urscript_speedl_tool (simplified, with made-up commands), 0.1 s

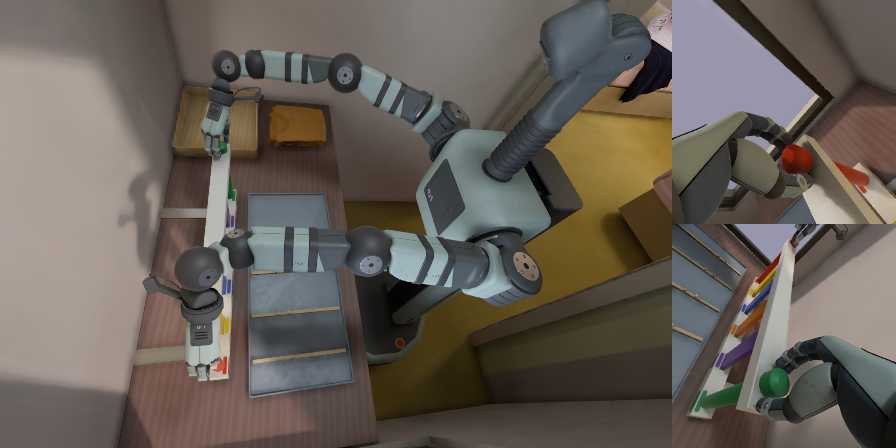R -190 671 620, 0 100 0, -28 0 -96, 42, tips 12 12 104, 20 66 105, 5 66 105, -8 34 55. L -127 669 95, 0 100 0, -12 0 99, 41, tips 12 -12 104, 20 -66 105, 6 -67 105, -8 -34 55. Base. Camera 1727, 16 84 51, 98 -19 0

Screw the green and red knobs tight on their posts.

right: speedl(in_tool([0.000, 0.000, 0.000, 0.00, 0.00, 0.00]), a=5)
right: rq_move(123)
right: set_thumb([0.000, 0.000, 0.000])
right: set_index([0.000, 0.000, 0.000])
right: set_middle([0.000, 0.000, 0.000])
right: set_ring([0.000, 0.000, 0.000])
left: speedl(in_tool([0.000, 0.000, 0.000, 0.00, 0.00, 0.00]), a=5)
left: rq_move(124)
left: set_thumb([0.000, 0.000, 0.000])
left: set_index([0.000, 0.000, 0.000])
left: set_middle([0.000, 0.000, 0.000])
left: set_ring([0.000, 0.000, 0.000])
set_base([0.000, 0.000, 0.00])
